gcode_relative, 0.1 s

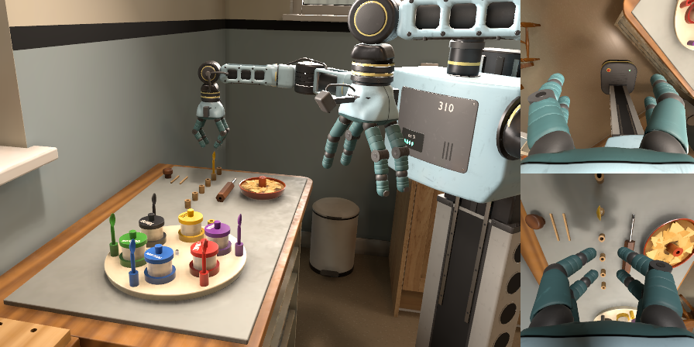R 330 -684 163, 0 1 -100, -77 64 1, 27, tips 18 -22 131, 19 22 131, -19 22 131, -19 -22 131. L 411 139 335, 0 0 -100, 0 -100 0, 112, tips 19 66 131, 19 -66 131, -19 -66 131, -19 66 131. Base. Camera 864 659 561, -44 -83 -33, -89 46 2

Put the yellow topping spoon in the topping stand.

T1 G91 G1 X-3.3 Y-7.6 Z-4.0
